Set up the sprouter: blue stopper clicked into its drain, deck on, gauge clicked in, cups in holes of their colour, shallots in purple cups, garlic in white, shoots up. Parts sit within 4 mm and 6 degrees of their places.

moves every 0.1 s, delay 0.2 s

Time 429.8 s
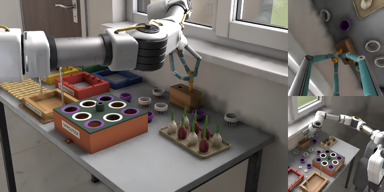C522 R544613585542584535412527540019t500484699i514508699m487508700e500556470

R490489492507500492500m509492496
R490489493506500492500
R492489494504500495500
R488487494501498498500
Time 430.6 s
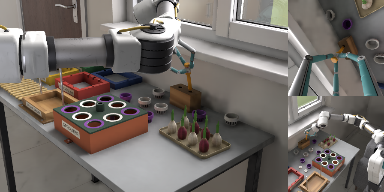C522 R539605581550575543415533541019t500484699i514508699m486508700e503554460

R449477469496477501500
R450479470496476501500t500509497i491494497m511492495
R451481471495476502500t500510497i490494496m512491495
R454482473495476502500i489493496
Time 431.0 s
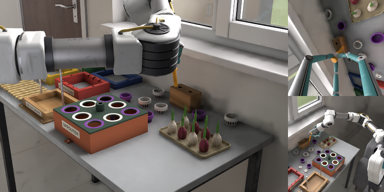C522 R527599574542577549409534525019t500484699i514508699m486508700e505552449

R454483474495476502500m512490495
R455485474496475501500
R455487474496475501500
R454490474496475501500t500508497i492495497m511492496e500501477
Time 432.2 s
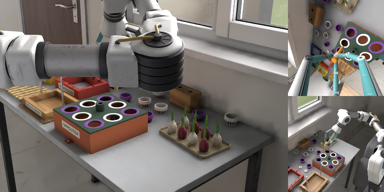C522 R475592546493586551422528443019t500484699i513508699m486508700e506552427

R486510493
R493504497
hold
hold
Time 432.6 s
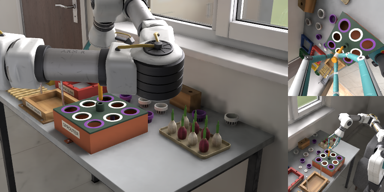C522 R465598541485587548431525433019t500484699i514508699m486508700e505556426

hold
R499499500499500500500
R498499502496500499500
R498500503493500498500
R498502503493500498500
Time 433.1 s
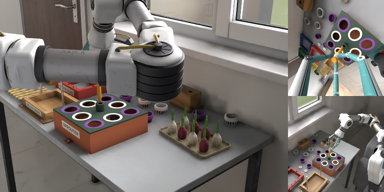C522 R464598540485587548431525432019t500484699i514508699m486508700e505556425

R498504502
R498506500
R499506500
R499504500
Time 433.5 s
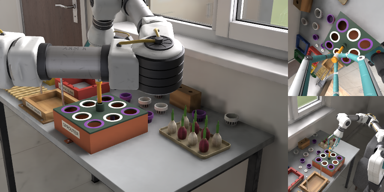C522 R464599541486590542431522431019t500484699i514508699m486508700e506554431

hold
hold
hold
R498508500
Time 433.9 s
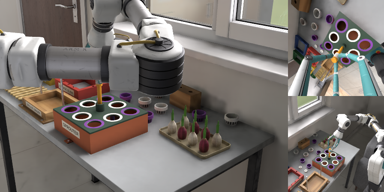C522 R464601541486590541431521431019t500484699i514508699m486508700e506555431

R498518500e499506495
R498528500
R498532501
R498531500
R498526501
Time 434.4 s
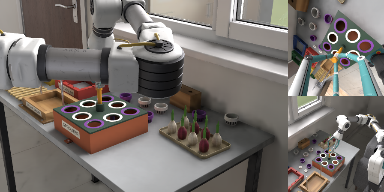C522 R464606541486590541431521431019t500484699i514508699m486508700e506556430

R499516500
hold
hold
hold
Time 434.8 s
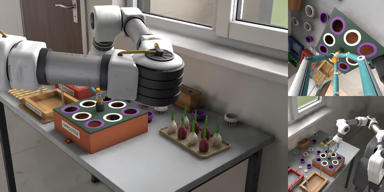C522 R464615541486590541431521431019t500484699i514508699m486508700e505561429

hold
R498500500t499512497i488492495m514489495
R498502500t499517494i480487491m521485491
R498505500t499518494
R498506501m521485490
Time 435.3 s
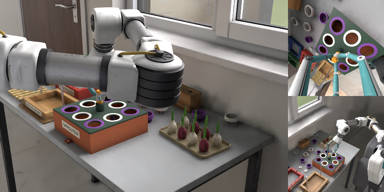C522 R464616541486590541431521431018t500484699i513507699m487508700e505561429

R499506501
R498507501t499520493i478487491m524483489
R499509501t499523491i476485489m527482487
R499511501t499525490i473484487m530481485
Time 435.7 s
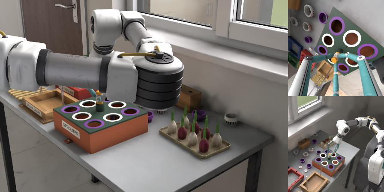C522 R464617541486590542431521431017t500484699i512507698m487507699e505562429

R499513501t499525490i474484488m531481485
R498515501i473485488m533483485
R498515501
hold
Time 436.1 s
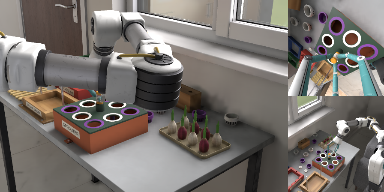C522 R464618541486590542431522431017t500484698i511506697m485505699e505562428

R498514502
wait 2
R498506501
R498500501t500519494i480488492m526488490
R498499501t500507498i493496498m509496497
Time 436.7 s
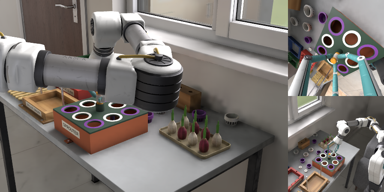C522 R464618540487590542431522431016t500484698i510506697m485505699e505563428

R498499500t500499500i500500499m499500500
Rt500498500i500500499
R498499500t500498500i501500499m498500500
R498499500t500498500i501501500m498501500
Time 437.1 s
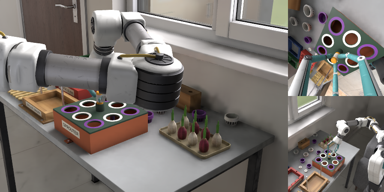C522 R464618541486590541431521431019t500483698i512507698m485506700e505562429

Rt500495500i505503501m494504500
Rt500494501i508504502m494505500
Rt500496501m496504500
Rm499503500
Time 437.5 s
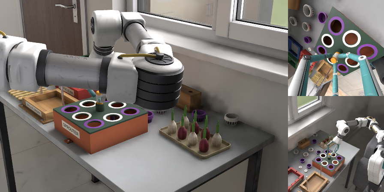C522 R464618541486590541431521431025t500479698i514509697m481508700e505562429

Ri502501501
R500493497
R502482491
R507472488498501499500t500494500i505503500m496503500
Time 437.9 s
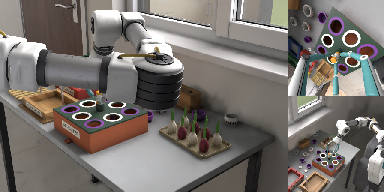C522 R464618540486590541431521431037t500475699i521512699m478512700e505562428

R513468489496501498500t500489500i510506500m491505500
R523474500493502498500m492505500e502481506
R534486513490503497500i505503500
R543502526487504497500
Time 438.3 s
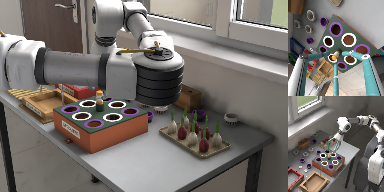C522 R466611537487591540431521431048t500469700i526515700m474515700e505559426

R547516535484504496500
R548527539483505495500
R546534540482506494500
R543538537483506494500
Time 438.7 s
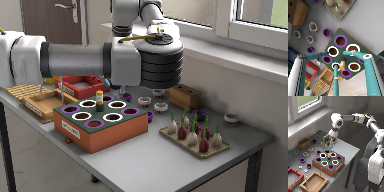C522 R482611544491596525429512431059t500464699i531518700m469518700e506554437

R540542533485505494500
R534540527488504495500
R527535520491503496500
R518524512
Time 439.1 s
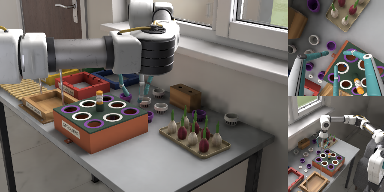C522 R497624555497600507425502434059t500464699i531518700m469518700e504555459

R509513505497501498500
R503505502
hold
hold
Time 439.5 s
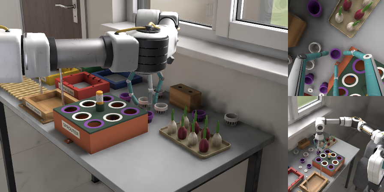C522 R503632558500600500424500436059t500464699i531518700m469518700e501558469

hold
R498509500501500500500
R498519500
R498525500
R499523501t500503500i498499500m503498500
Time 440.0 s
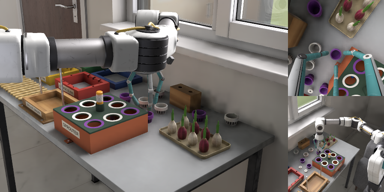C522 R504633559500600500424500436059t500464699i531518700m469518700e500558469

R499516501t500505500i496497500m505497500
R499509500t500505500
R499503500t500505500i496497500m505497500
Rt500505500i495498500m505497500
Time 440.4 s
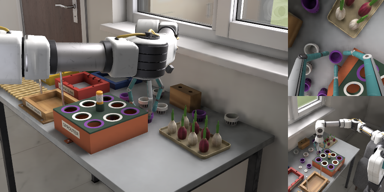C522 R503641559500600500424500436054t500467700i529517700m471517700e500562469

Rt500505500i495498500m505497500
Rt500502499i497499499m503498499
Rt500506498i492495498m509495497
Rt500509498i489493497m512493496
hold
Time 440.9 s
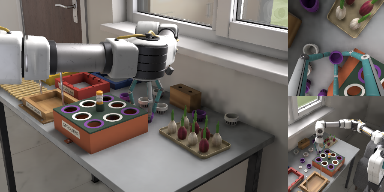C522 R503642559500600500424500436046t500471700i526515700m475515700e500562469

R499497500t500508498i489494497
R499487500
R498473500
R495455499
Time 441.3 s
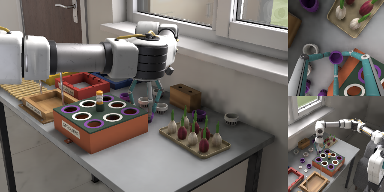C522 R503642559500600500424500436044t500472699i525514700m476514699e500562469

R489444498
R479440495
R468441493
R457446490e501474496
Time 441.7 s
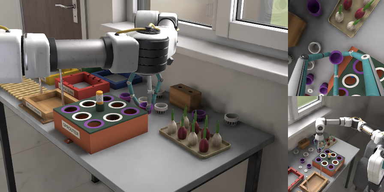C522 R503630558500600501424500436044t500472699i525514699m476514699e501557469

R449452489e500476497
R443460487
R439466485
R437473485
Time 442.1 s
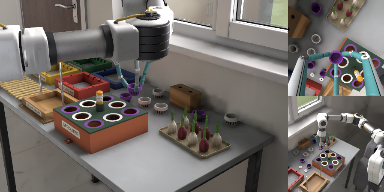C522 R491612556500600501424501436044t500472699i525514699m476514699e501548467

R434479484
R432487484
R432495484
R434508484
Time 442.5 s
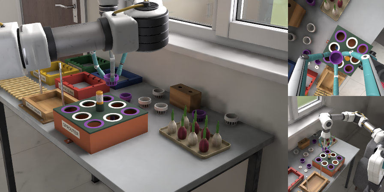C522 R471603551501600501423501436044t500472699i525514699m476514699e500543468

R438520485
R448534488499500501500
R460543491
R475543494
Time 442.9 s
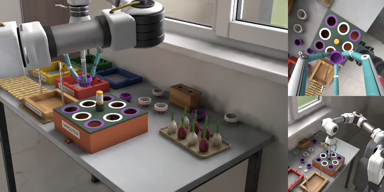C522 R449604546501600501423501436044t500472699i525514699m476514699e498543474

R486537497
R494524498
hold
hold
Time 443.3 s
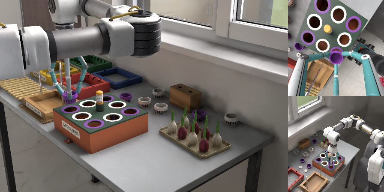C522 R439617544500600500423500436044t500472699i525514699m476514699e497551478

hold
hold
R499507501
R500514501m510492497
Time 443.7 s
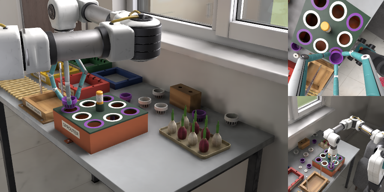C522 R438621544500600500423500436044t500472699i525514699m476514699e497552477

R500518501
R500516500t500506499i492496498m508494498
R499511500t500502499i497498499m503499499
R498506500t500499500i501500500m500501500
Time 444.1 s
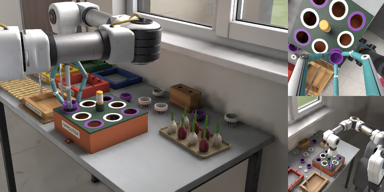C522 R439625544500600500424500436044t500472699i525514699m476514700e497554477

Rt500499500i501501500m499501500
R499501500t500498500i502501500m499501500
R499500500t500498500i502501500m498501500
Rt500495500i504502500m495503500
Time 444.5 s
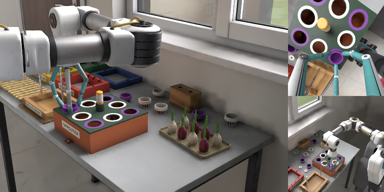C522 R439627544500600500423500436047t500470699i527515699m474515700e497556477

hold
hold
R499488501t500498500i501501500
R501477504
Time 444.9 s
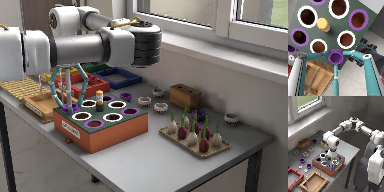C522 R439628544500600500423500436056t500466699i530517699m470518700e497556477

R508470513
R516471524
R525478536
R532485545
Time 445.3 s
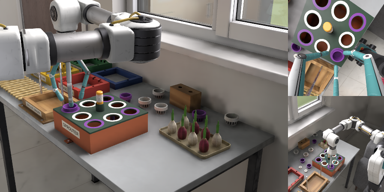C522 R440621546500600500424500436059t500464699i531518699m469518700e497553478

R535493551
R538500554
R538505554
R538509554
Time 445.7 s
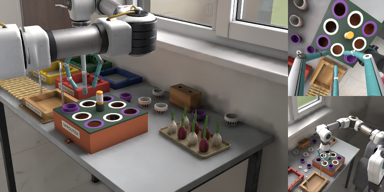C522 R451617560499600499424499436059t500464699i531518699m469518700e495550482

R537511553
R537514552
R537517552
R537519551
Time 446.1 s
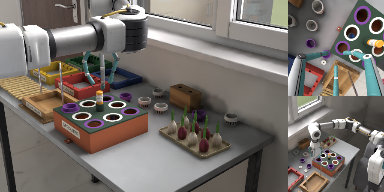C522 R464620578499600499424499436059t500464699i531518699m469518700e489551492

R534521548
R530522544
R524521534
R517518525
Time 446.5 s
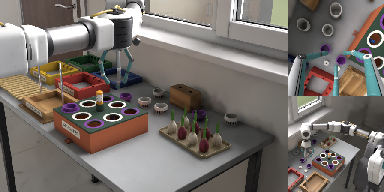C522 R476626595499600499424498436059t500464699i531518699m469518700e479553504

R510512514
hold
hold
hold
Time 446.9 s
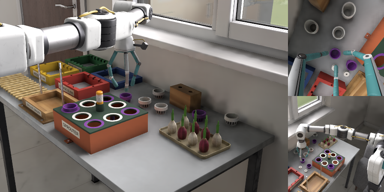C522 R482632603499600499424499436059t500464699i531518699m469518700e467556514

hold
hold
hold
R498499499
hold
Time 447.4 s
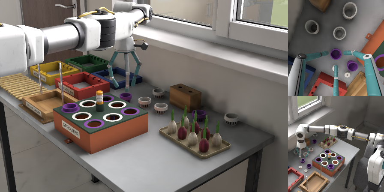C522 R483632603500600500424500436059t500464699i531518699m469518700e467556515

hold
R498509499
R498519499
R498525499
R498523499t500502501i498499500m502498500
R499515499t500504501i496498500m504497500
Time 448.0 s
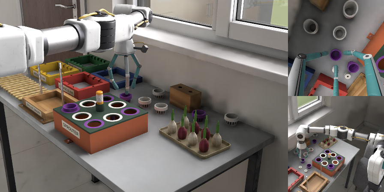C522 R483635603500600500423500436059t500464699i531518699m469518700e467557515

R499509499t500504500i496498500m504497500
Rt500506500i496498500m505497500
Rt500506500i496497500m505498500
Rt500505500i496497500m505498500
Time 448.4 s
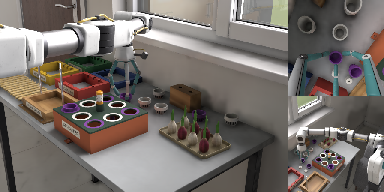C522 R483642603500600500424500436050t500468700i527516699m473515700e466561515

R498499499t500502499i498499499m502499499
Rt500506498i493496498m507495498
Rt500509497i488494496m511492496
R498491499t500509498i489494497
R498478498
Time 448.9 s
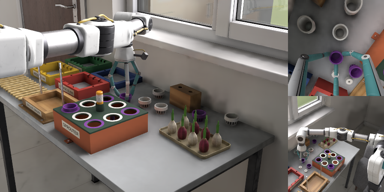C522 R483642603500600500424500436045t500471699i526515699m475515700e466561515

R497461493m511493497
R495447485
R493439475
R490439463
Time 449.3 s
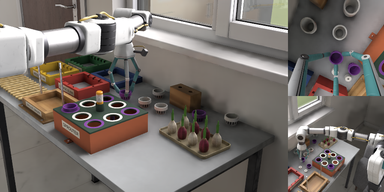C522 R482638603500600500424500436044t500472699i525515699m476514699e468558514

R488443453
R486450446
R485457440
R484464436
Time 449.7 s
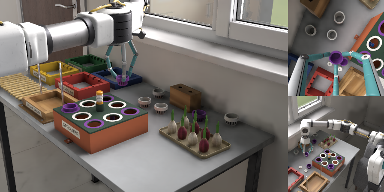C522 R480617592500600501423501436044t500472699i525515699m476514699e481549502

R483469433
R483475431
R482481430
R482486429
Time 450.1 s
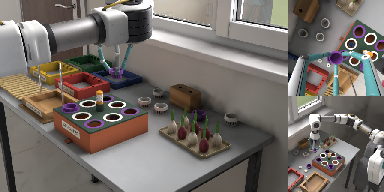C522 R476606575501600501424501436044t500472699i525515699m476514699e493544485

R482493428e520499445
R482500427
R482509429
R482518431
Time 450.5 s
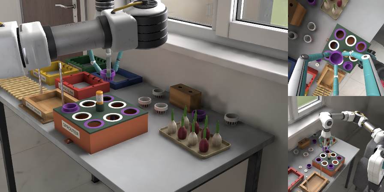C522 R470599549501600501424501436044t500472699i525515699m476514699e501542467

R484529438
R486540448
R490545462
R493543477
